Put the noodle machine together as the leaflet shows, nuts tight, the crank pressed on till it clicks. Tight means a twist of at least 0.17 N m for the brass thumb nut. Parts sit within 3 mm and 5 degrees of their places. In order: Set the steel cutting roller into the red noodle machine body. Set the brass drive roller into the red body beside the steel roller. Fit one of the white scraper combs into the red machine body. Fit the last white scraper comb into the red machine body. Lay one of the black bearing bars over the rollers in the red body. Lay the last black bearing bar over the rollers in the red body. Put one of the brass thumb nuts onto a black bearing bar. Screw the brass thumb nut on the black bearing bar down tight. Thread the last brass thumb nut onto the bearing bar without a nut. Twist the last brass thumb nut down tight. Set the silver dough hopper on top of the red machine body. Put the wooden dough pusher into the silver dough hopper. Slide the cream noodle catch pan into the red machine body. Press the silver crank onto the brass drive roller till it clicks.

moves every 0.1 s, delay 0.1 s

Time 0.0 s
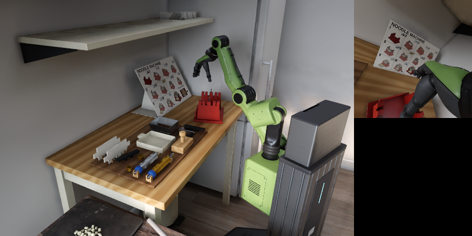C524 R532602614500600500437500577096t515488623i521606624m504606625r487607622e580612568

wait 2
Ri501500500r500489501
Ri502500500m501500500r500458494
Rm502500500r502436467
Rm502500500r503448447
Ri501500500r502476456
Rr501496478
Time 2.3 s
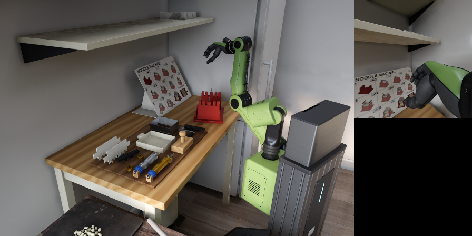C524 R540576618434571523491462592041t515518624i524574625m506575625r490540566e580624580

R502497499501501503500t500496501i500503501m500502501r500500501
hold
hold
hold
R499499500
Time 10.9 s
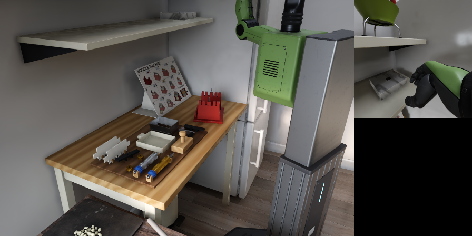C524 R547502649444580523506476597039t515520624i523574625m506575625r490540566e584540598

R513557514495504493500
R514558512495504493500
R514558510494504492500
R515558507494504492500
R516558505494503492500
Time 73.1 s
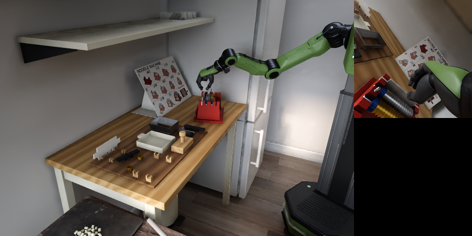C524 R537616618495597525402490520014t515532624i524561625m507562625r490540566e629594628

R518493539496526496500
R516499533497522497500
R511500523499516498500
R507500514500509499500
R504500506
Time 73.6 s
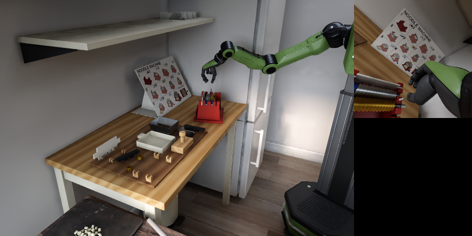C524 R545612634510598518418498557020t515529624i524564625m507565625r490540566e627589635

hold
R501500500500500500500
R500500500
B502500500
B506500501
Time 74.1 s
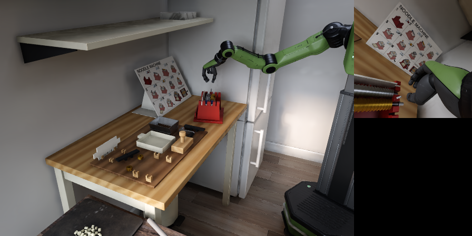C524 R546612636511598518419498559020t515529624i524564625m507565625r490540566e628589636

B513500502
B521500504
B529500506
B536501509
B542501510
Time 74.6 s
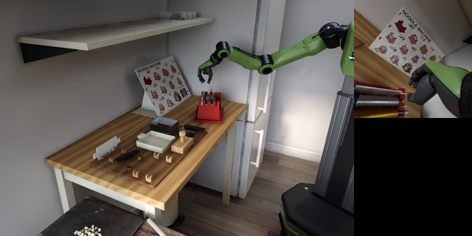C524 R538612630510598518419498559020t515529624i524564625m507565625r490540566e621589631

B547501509
B553501508
B558501509
B562501508
B565501508
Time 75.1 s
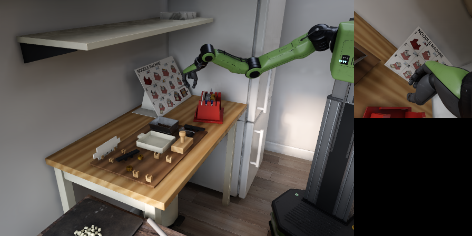C524 R514612607510598518417498556020t515529624i524564625m507565625r490540566e599589612

B569501509
B571501509
B573501509
B574501508
B574501508
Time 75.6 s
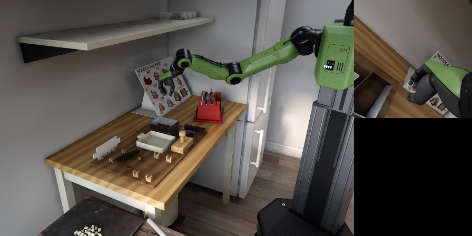C524 R484612576509598518416498553020t515529624i524564625m507565625r490540566e569589584

B573501508
B571501508
B569501508
B567501508
B563501507
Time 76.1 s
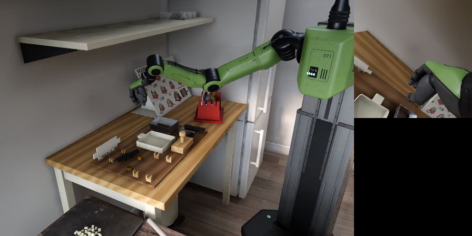C524 R454612544509598519414498551020t515529624i524564625m507565625r490540566e538589555

B559501506
B554501505
B549500505
B542500504
B536500505
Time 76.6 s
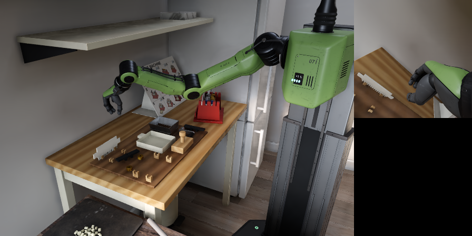C524 R432612519508598519413498549020t515529624i524564625m507565625r490540566e515589531

B530500505
B523500503
B516500502
B508500501
hold
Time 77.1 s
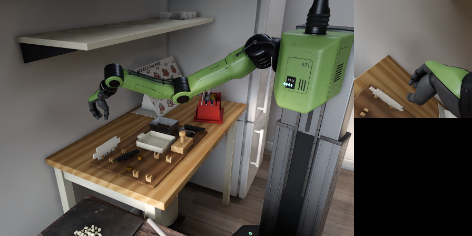C524 R422613508508598519412498548020t515529624i524564625m507565625r490540566e504589520

hold
hold
hold
hold
hold
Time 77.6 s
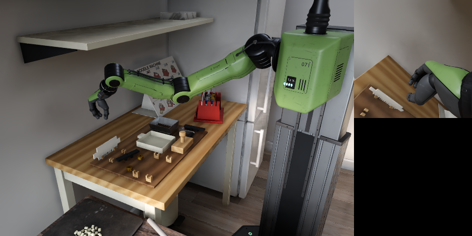C524 R422612508508598519412498548020t515529624i524564625m507565625r490540566e503589519

hold
hold
hold
R501511499
R502523499
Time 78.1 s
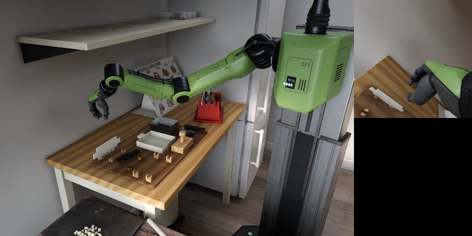C524 R422613508508598519412498548020t515529624i524564625m507565625r490540566e503589519

R503534499
R503540500
R503542500499500501500
R502540500
R501533500498499500500
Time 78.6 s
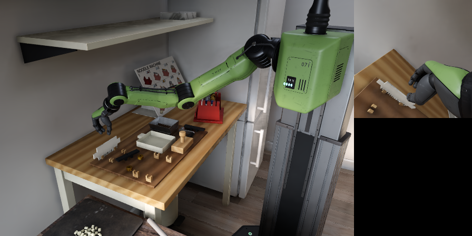C524 R424630508508598519412498548020t515529624i524564625m507565625r490540566e508595520

R501526500
R500518499499500500500
R500512500499500500500
R500506500
hold
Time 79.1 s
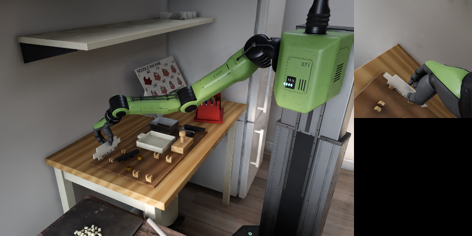C524 R424643508508598516412499547020t515529624i524564625m507565625r490540566e510599519

hold
Rt500503500i500496500m500495500
Rt500504500i500495500
Ri500495500m500494500
Rt500504500i500495500m500494500
Ri500495500m500494500
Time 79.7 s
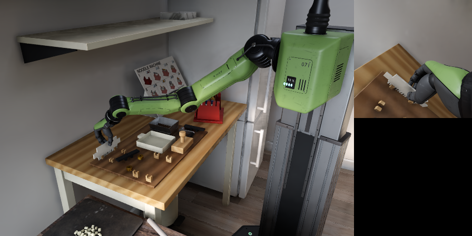C524 R424643508508598516412499547012t515533624i524560625m507560626r490540566e510599519

Rt500503501i500495500m500494500
Rt500503501i499494500m499494500
Rt500504500
Rt500502499i500499499m500498499
Rt501513496i499495498m500495497r500500499
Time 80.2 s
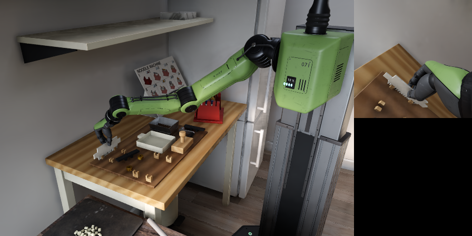C524 R424643508508598516412499547002t515536625i524553626m506552626r490540566e510599519

Rt503523491i498491496m499490494r500500497
Rt503529487i497487494m498487492
Rm498486492r500500497
Rt503528487i496487494m498485492r500500497
Rm496486492
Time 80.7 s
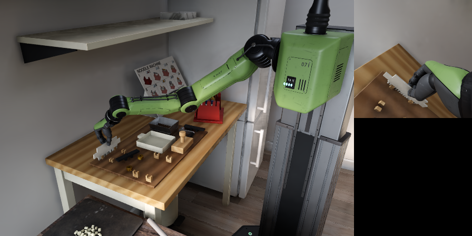C524 R424643508508598516412499547000t516538624i525551625m509551625r490540563e510599519

Rr500500497
hold
R500499499r500501497
R500493499
R500485499501500500500
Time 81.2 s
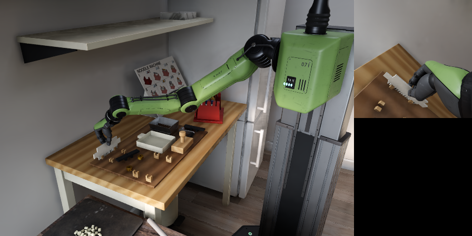C524 R424643508508598516412499547000t515538624i525552625m506552626r490541559e510599519

R500479496501499500500r500501499
R499476490500497500500
R497470478500493499500
R496464466499488498500r500501499
R497460459499484499500
